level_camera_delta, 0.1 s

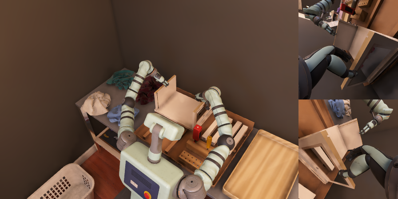R 248 1118 1118, 27 91 33, -77 0 64, 40, tips 13 13 104, 18 66 105, 4 66 105. L 0 1120 1324, 27 90 33, -76 -1 64, 40, tips 13 -13 105, 18 -65 105, 4 -65 105. Base. Camera 1373, -6 69 72, 100 9 0

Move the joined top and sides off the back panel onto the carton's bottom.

R501505501500500500501t500500500i500500500m500499500 L502505503500500500501t499501500i501499500m500500499 B500500500
